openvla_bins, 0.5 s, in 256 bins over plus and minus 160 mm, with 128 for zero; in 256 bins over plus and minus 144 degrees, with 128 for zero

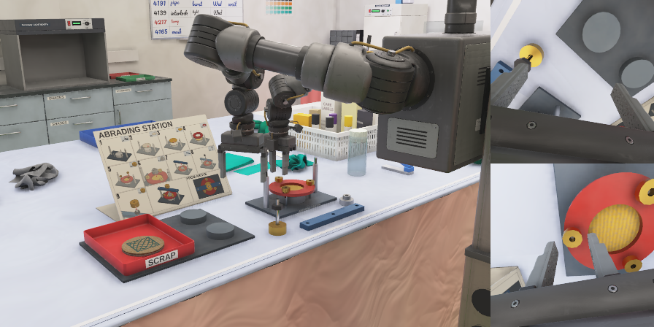R 114 22 1721, 2 96 27, 74 17 -65, 40. L -6 34 1426, 1 96 28, -93 -9 36, 110. Base. Camera 596, -2 -96 -28

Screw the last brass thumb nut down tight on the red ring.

128 138 131 128 129 128 93 128 128 128 128 128 128 255 128 128 128
